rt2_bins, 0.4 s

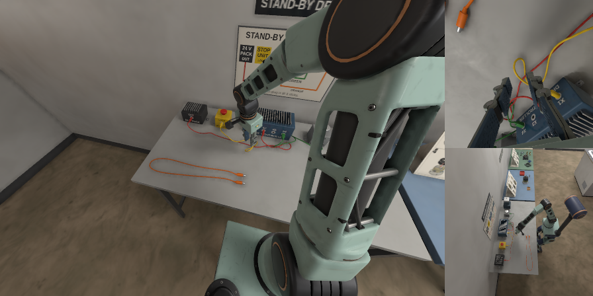R 474 146 111, 19 -15 -97, 64 77 1, 31. Base. Camera -8 154 643, 59 16 -79, 25 -97 0

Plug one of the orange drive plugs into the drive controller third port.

0 75 133 119 121 124 50 198 128 128 128
